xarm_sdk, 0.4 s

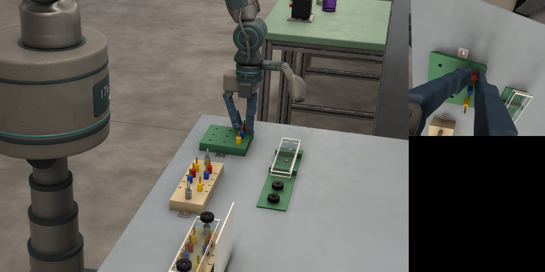R 547 -53 35, 2 0 -100, 99 -15 1, 11. Camera 601 -1638 752, -9 90 -43, 99 11 3
arm.set_servo_cartesian([547.5, -52.6, 35.3, 179.2, -0.2, 81.6])
arm.set_gripper_position(100)

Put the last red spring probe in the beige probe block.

arm.set_servo_cartesian([544.4, -61.0, 92.6, 179.4, -0.2, 81.7])
arm.set_gripper_position(76)
